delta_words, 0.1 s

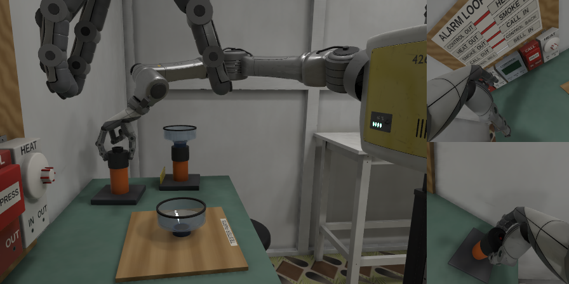R -282 216 879, 1 100 0, -100 1 0, 52, tips 13 16 134, 26 84 135, 7 84 135, -12 47 60. L -54 -2 261, 0 100 0, 98 0 22, 104, tips 9 10 133, 25 -112 135, 7 -113 135, -11 -113 131. Base. Camera 347, 0 19 98, 100 -1 0

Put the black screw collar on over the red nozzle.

R right 1 down 2 near 1 cw 26 close 15t500519497i498489498m500490497r500499500 L down 1 near 1 tipaway 0 B500500500
